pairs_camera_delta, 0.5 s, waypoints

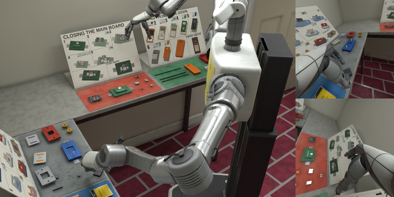R -50 -336 1946, -1 82 58, -100 -6 7, 104, tips 9 -10 133, 25 112 135, 7 113 135, -11 113 131. L -200 276 1432, 11 55 83, 95 19 -25, 21, tips 15 -25 122, 17 -77 123, 7 -47 81, -11 -43 71. Base. Camera 1096, 1 -81 -58

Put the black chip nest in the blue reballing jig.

R: position x=+0 y=+0 z=+0 rotation rx=+0.0 ry=+0.0 rz=-0.1 thumb thumb_x=+0 thumb_y=+0 thumb_z=+0 | L: position x=+0 y=+28 z=+21 grip=-1 thumb thumb_x=+0 thumb_y=+0 thumb_z=+0 index index_x=+0 index_y=+1 index_z=+0 middle middle_x=+0 middle_y=+1 middle_z=+0 ring ring_x=+0 ring_y=+0 ring_z=+0 | base forward=+0 left=+0 turn_left=+0.0
